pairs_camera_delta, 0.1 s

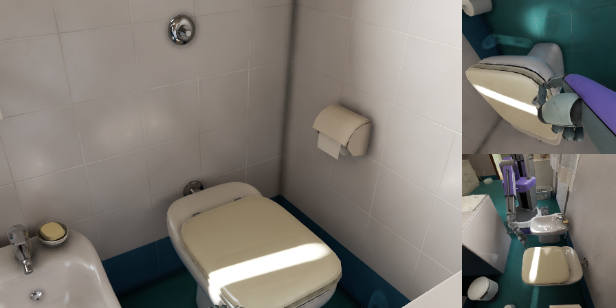R 8 289 863, 29 -62 73, 4 77 64, 0, tips 32 78 94, 29 110 116, 5 29 74, -8 26 69, -19 29 64. Camera 1115, 0 -87 -50

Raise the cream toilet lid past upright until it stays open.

position x=+3 y=+3 z=+10 rotation rx=-0.1 ry=+0.0 rz=+0.0 thumb thumb_x=+0 thumb_y=+0 thumb_z=+0 middle middle_x=+0 middle_y=+0 middle_z=+0 ring ring_x=+0 ring_y=+0 ring_z=+0 little little_x=+1 little_y=+0 little_z=+0
